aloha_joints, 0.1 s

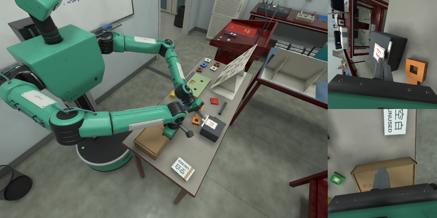R joints 96 0 -107 57 -75 79 55, 695 58 141, 0 0 -100, 0 -100 0, 0. L joints 72 50 -88 93 25 -46 -20, 778 303 100, 83 -1 -56, -56 0 -83, 0. Torso joints 614. Base. Camera 847 -276 826, -33 53 -78, 83 56 3
[1.259, 0.872, -1.535, 1.626, 0.439, -0.796, -0.343, 0.00, 1.684, -0.002, -1.870, 1.001, -1.312, 1.387, 0.965, 0.00, 0.614, 0.000, 0.000, 0.000]

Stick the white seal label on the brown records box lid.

[1.302, 0.858, -1.532, 1.599, 0.503, -0.802, -0.392, 0.00, 1.683, -0.002, -1.870, 1.001, -1.312, 1.386, 0.965, 0.00, 0.614, 0.000, 0.000, 0.000]
